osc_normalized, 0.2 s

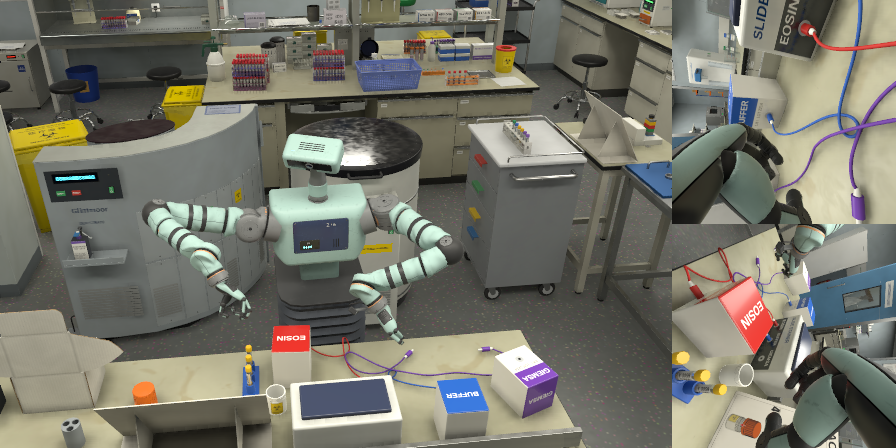R 418 -300 251, 45 -16 -88, 34 94 0, 19, tips 14 17 90, 14 62 92, 5 36 62. L 408 204 111, -14 53 -84, -98 -21 3, 19, tips 14 -17 90, 14 -62 91, 5 -36 63. Base. Camera 1918 -198 1427, -86 12 -50, 14 99 -1

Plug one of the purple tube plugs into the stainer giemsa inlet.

[0.000, 0.000, 0.000, 0.000, 0.000, 0.000, 0.53, 0.000, 0.000, 0.000, 0.000, 0.000, 0.000, 0.000, 0.000, 0.000, -0.042, 0.073, -0.084, 0.011, -0.024, 0.221, 0.51, 0.000, 0.000, 0.000, 0.000, 0.000, 0.000, 0.000, 0.000, 0.000, 0.000, 0.000, 0.000]
